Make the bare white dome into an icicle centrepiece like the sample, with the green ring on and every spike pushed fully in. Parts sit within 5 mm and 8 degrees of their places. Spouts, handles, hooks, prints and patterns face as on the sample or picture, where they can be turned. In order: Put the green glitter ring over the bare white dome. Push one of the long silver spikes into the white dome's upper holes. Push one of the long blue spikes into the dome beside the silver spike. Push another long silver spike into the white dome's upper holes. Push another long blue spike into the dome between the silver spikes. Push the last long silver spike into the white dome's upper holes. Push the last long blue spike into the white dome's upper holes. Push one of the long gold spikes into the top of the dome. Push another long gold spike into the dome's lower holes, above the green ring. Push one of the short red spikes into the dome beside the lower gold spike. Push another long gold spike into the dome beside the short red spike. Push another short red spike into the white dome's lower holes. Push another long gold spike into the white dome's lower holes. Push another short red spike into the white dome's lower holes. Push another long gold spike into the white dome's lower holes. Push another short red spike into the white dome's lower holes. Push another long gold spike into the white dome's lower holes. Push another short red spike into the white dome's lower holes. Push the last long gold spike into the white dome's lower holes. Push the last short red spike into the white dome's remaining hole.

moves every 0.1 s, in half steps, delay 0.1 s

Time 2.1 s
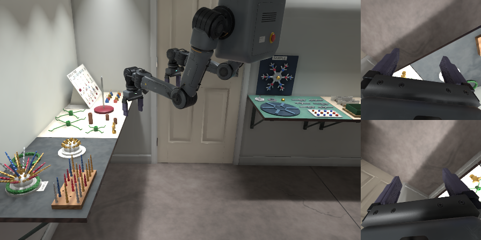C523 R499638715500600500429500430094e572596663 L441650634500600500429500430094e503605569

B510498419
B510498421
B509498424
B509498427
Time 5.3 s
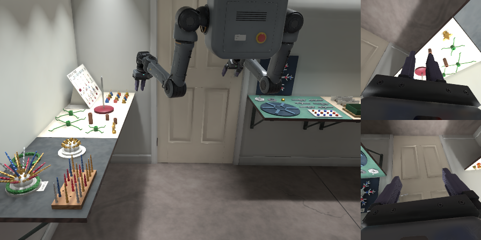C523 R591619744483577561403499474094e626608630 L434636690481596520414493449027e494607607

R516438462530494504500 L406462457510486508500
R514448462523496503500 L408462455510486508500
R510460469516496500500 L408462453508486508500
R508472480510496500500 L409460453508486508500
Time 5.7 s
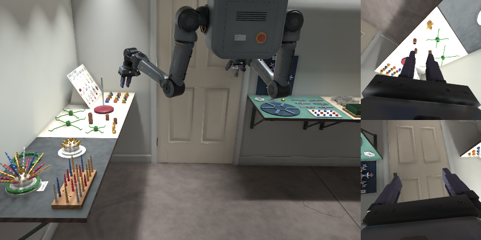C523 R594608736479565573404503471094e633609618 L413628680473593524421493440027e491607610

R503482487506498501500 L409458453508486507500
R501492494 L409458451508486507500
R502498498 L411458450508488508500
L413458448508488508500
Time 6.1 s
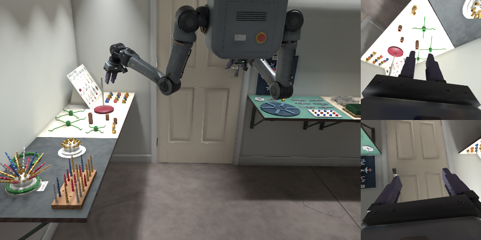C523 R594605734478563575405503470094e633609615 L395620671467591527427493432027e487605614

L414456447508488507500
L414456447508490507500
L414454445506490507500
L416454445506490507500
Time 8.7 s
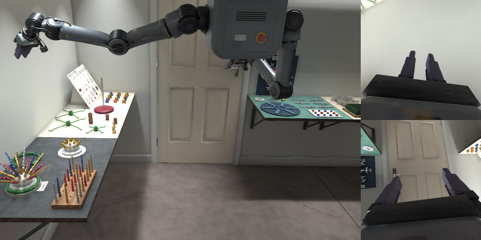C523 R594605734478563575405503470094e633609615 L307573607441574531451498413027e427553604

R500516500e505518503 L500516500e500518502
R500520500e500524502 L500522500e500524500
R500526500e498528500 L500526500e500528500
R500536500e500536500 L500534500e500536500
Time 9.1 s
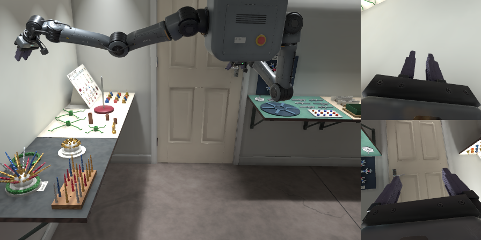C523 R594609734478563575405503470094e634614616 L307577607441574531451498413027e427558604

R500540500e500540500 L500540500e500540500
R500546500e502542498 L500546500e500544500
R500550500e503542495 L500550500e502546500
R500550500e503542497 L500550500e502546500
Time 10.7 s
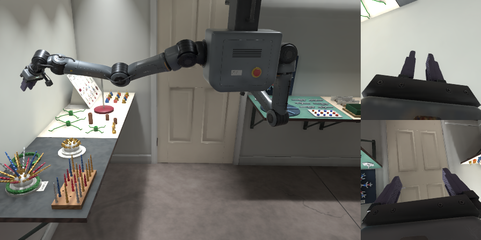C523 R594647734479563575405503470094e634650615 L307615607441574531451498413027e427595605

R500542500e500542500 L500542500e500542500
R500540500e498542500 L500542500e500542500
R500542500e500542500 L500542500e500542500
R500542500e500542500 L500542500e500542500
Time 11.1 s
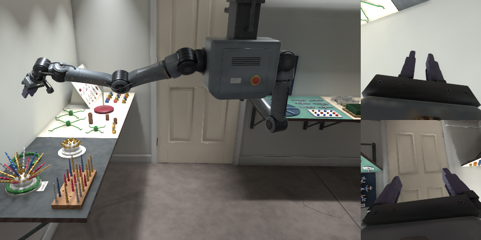C523 R594657734478563575405503470094e634660615 L307624607441574531451498413027e427604605

R500544500e500542500 L500544500e500542500
R500540500e500542500 L500542500e500542500
R500542500e500542500 L500542500e500542500
R500540500e500542500 L500540500e500542500
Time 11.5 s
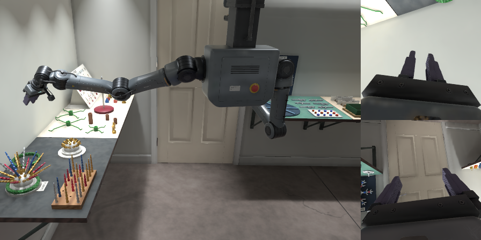C523 R594666734478563575405503470094e634669615 L307633607441574531451498413027e427613605

R500542500e500542500 L500542500e500542500
R500544500e500542500 L500542500e500542500
R500544500e500542500 L500544500e500542500
R500538500e500542500 L500540500e500540500
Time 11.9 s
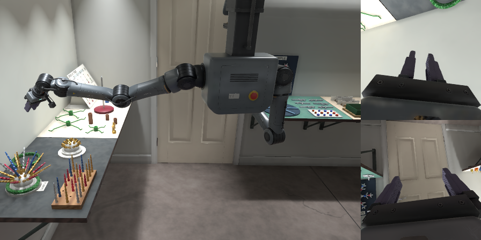C523 R594676734479563575405503470094e634678615 L307643607441574531451498413027e427623605

R500538500e500540500 L500538500e500540500
R500538500e500540500 L500538500e500540500
R500542500e500540500 L500542500e500542500
R500540500e500540500 L500540500e500540500
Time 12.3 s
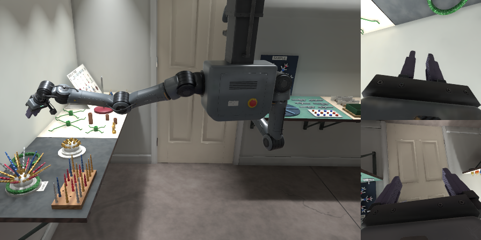C523 R594684734478563575405503470094e634687615 L307652607441574531451498413027e427632605

R500540500e500540500 L500538500e500540500
R500540500e500540500 L500540500e500540500
R500542500e500540500 L500542500e500540500
R500540500e500540500 L500540500e500540500
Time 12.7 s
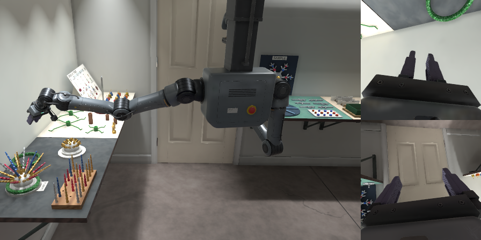C523 R594693734478563575405503470094e634696615 L307660607441574531451498413027e427640605

R500538500e500540500 L500538500e500540500
R500536500e498540502 L500536500e500538500
R500532500e497540503 L500532500e498538500
R500526500e497538505 L500526500e498534498
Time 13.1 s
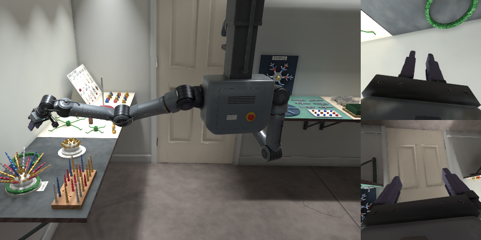C523 R594701734479563575405503470094e634705615 L307669607441574531451498413027e427649605

R500520500e498526502 L500520500e500524498
R500514500e500514500 L500514500e500512500
Re500506500
hold
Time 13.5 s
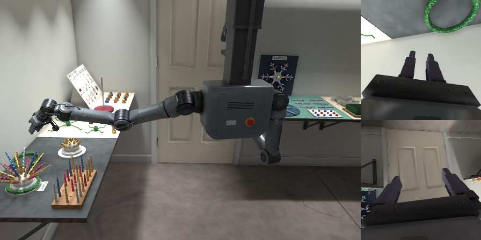C523 R594705734479563575405503470094e634709616 L307672607441574531451498413027e427653605

hold
hold
R500508500 L500508500
R500520500e500518500 L500520500e500518500
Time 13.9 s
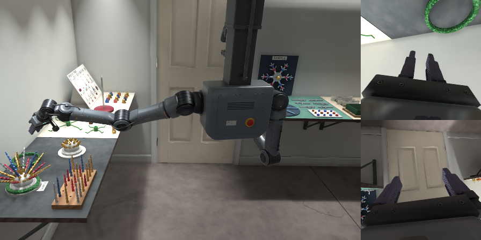C523 R594706734479563575405503470094e634709616 L307673607441574531451498413027e427653605

R500534500e498536500 L500536500e500536500
R500546500e500544500 L500548500e500546500
R500554500e505542497 L500552500e502546500
R500550500e503542497 L500548500e502544500
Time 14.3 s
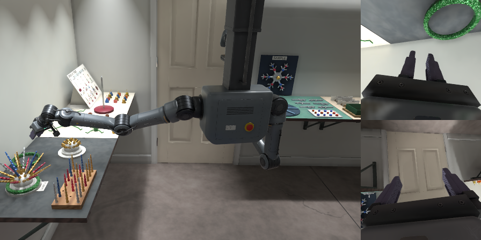C523 R594715734478563575405503470094e634717615 L307683608441574531451498413027e427662605

R500542500e500542500 L500542500e500542500
R500540500e498542500 L500540500e500542500
R500542500e500542500 L500540500e500542500
R500538500e498542502 L500538500e500540500
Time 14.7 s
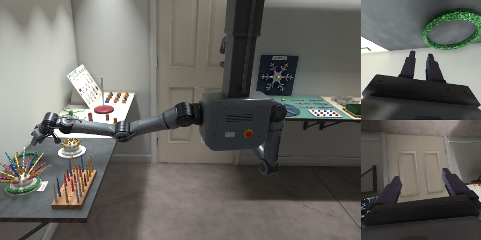C523 R594725734478563575405503470094e634727615 L307692608441574531451498413027e427671605

R500526500e495540505 L500528498e498534500
R500512500e497522503
Re500504500
hold
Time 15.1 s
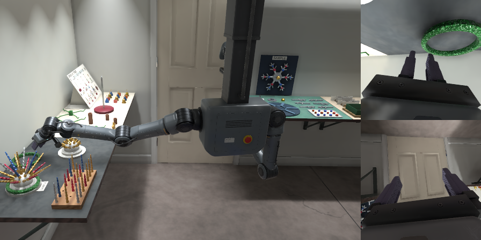C523 R594728734478563575405503470094e634732616 L307695607441574531451498413027e427675605

hold
hold
L496516501
L490530502
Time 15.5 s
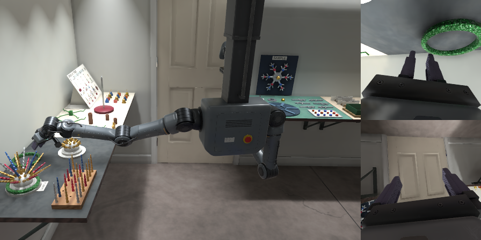C523 R594728734479563575405503470094e634732616 L307697607441574531451498413027e427675604

L488538503
L488542501
L490536502
L494524501
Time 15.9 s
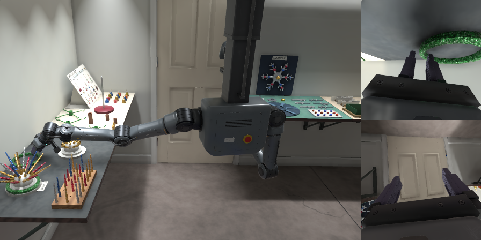C523 R594728734478563575405503470094e634732616 L305705608441574532451498413027e426674602

L496512501
hold
hold
hold
L500500500500500500494
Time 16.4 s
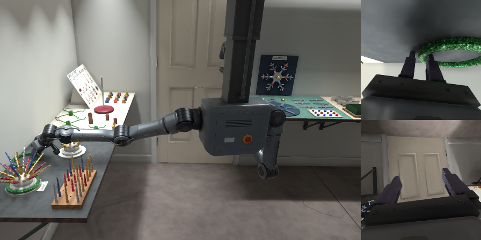C523 R594728734479563575405503470094e634732616 L304706608441574531451498413027e426674602

hold
L500500500
L500502500500500500494
L500502500500500500494
L500500500500500500494
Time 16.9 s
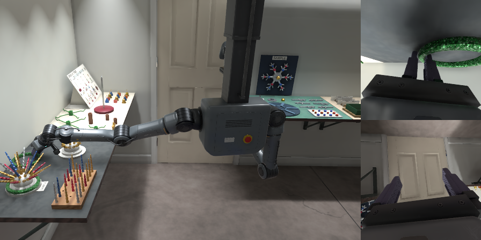C523 R594728734479563575405503470094e634732616 L304707608441574531451498413015e426674602

L502500502500500500495
L500500502
L498500500500502500495
hold
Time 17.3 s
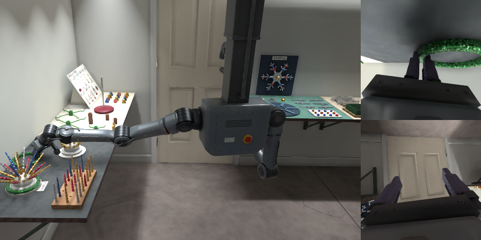C523 R594728734479563575405503470094e634732616 L304707608441574531451498413013e426674602

hold
L498500500498500500500
hold
hold
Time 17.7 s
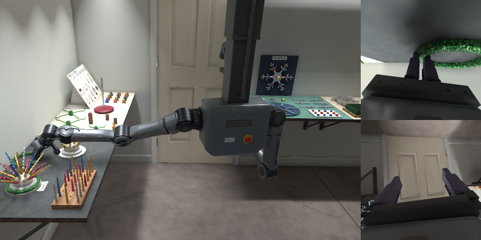C523 R594728734479563575405503470094e634732616 L304707608441574531451497413013e426674602

hold
R500498500 L498498500
R500490500e500492500 L498490500e500490498
R498480500e500480500 L498480498e500478498
R498470500e502468500 L498468498e500468498
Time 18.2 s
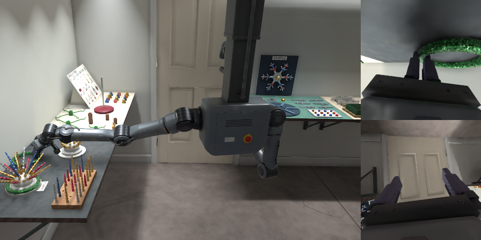C523 R594726734479563575405503470094e634730616 L304704608441575531451497413013e426672602

R498462500e500462500 L498460500e500462500
R498454500e498458502 L498452500e500458500
R498448500e497458503 L498448500e500456500
R500450500e498458502 L498450500e500456500
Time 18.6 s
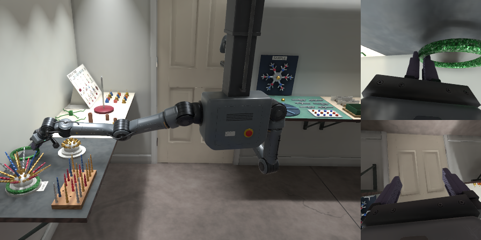C523 R594716734479563575405503470094e633721616 L304694608441575531451497413013e426663602

R500458500e500458500 L498456500e500456500
R500460500e500458498 L498458500e500458500
R498460498e500458498 L498458500e500458500
R498458500e500458500 L498456500e500458500
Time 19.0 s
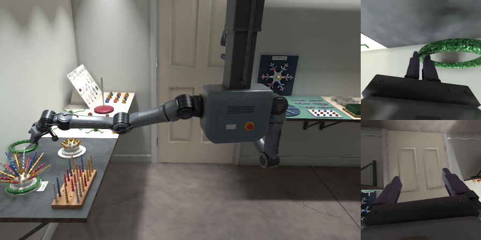C523 R594706734479563575405503470094e633712616 L304685608441575531451497413013e426653602

R498458500e500458500 L498456500e500458500
R500460500e502458500 L498460500e500458498
R500460500e502458500 L498458500e500458498
R500458500e500458500 L498456498e500458500
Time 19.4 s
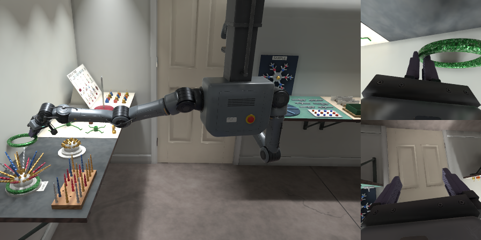C523 R594697734479563575405503470094e633702616 L304675608441574531451497413013e426644602

R498458500e498460500 L498458498e500458500
R498462500e500460498 L498460500e500460500
R498464500e502460498 L498462500e500460500
R498460498e502460500 L498460500e500458500
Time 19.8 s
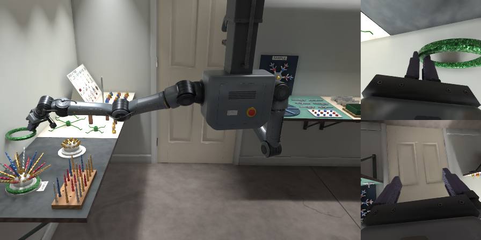C523 R594688734479563575405503470094e633693616 L304667608441575531451497413013e426635602

R498458498e500460500 L498458500e500458498
R500460500e500460500 L498458500e500460498
R500462500e500460500 L498460500e500460500
R500462500e500460500 L498460500e500460500
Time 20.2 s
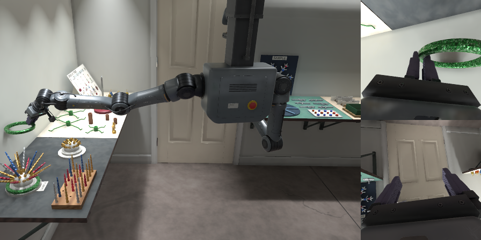C523 R594679734479563575405503470094e633685616 L304658608441575531451497413013e426626602

R498466500e502460498 L498464500e500460498
R498474500e505460495 L498472500e502462498
R498484500e503474495 L498484500e500476500
Re502492498
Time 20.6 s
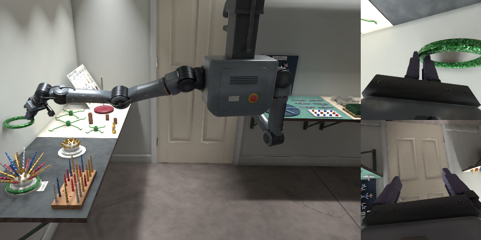C523 R594673734479563575405503470094e634677616 L304652608441574531451497413013e426619602

hold
hold
hold
hold
L512504506502500500500
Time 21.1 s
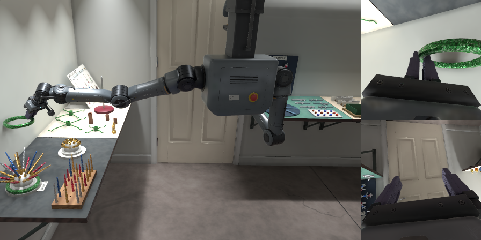C523 R594673734479563575405503470094e634677616 L304652608441575531451497413013e426619602

L525510511504496499500
L548526520510490498500
L563538525513486495500
L574546531515484495500
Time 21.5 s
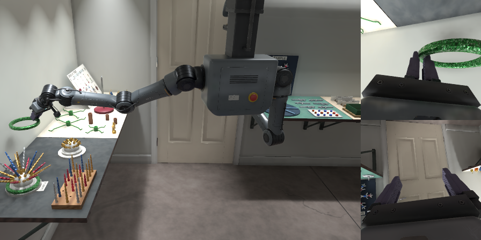C523 R594673734479563575405503470094e634677616 L312655611440574532455503411013e431629608

L579548534517482494500
L580550537517482494500
L579550540517482494500
L579550542517482494500
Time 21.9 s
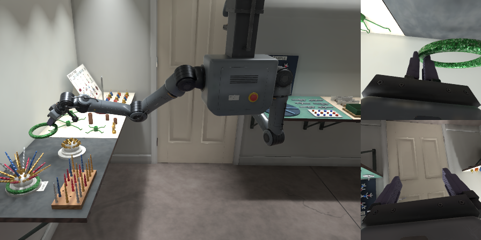C523 R594673734479563575405503470094e634677616 L331667619439572533470517406013e450649624

L581548539515482495500
L576544536515484495500
L566538530513486495500
L546530521509490496500
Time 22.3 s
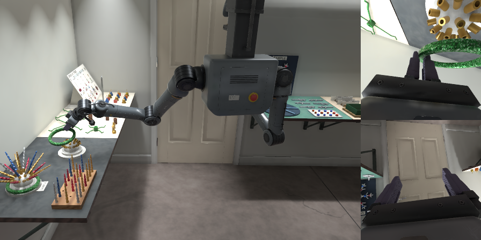C523 R594673734479563575405504470094e634677616 L348677627437570533482529406013e467657634

L527524510505494497500
L511514504
R500500498
hold
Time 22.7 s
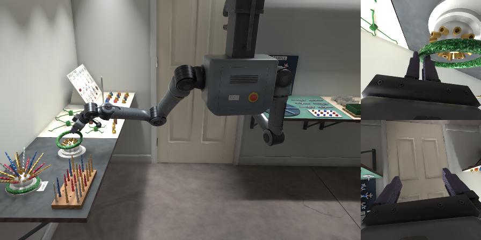C523 R594673734479563575405503470094e634677616 L351680628437570533485531406013e471658636

hold
L498510502502500502500
L501522504505498503500
L503526512
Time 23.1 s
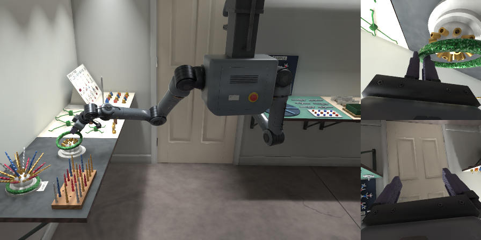C523 R594673734479563575405503470094e634677616 L351683628437569534485533407013e471657638

L503524516
L503522516498500500500
L502522516496500501500
L502520516490500500500
